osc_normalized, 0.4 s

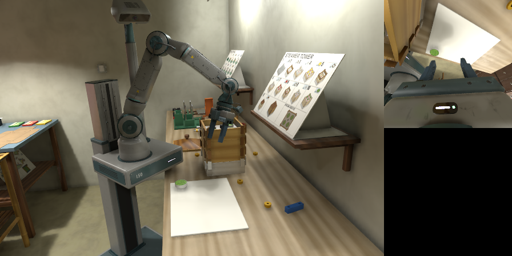R 418 172 236, -10 -37 -92, 97 -24 -1, 61. Base. Camera 1078 -683 615, -65 70 -29, 74 67 -6

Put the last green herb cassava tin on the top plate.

[-0.244, -0.360, -0.379, -0.030, 0.015, -0.242, -0.12, 0.000, 0.000, 0.000]
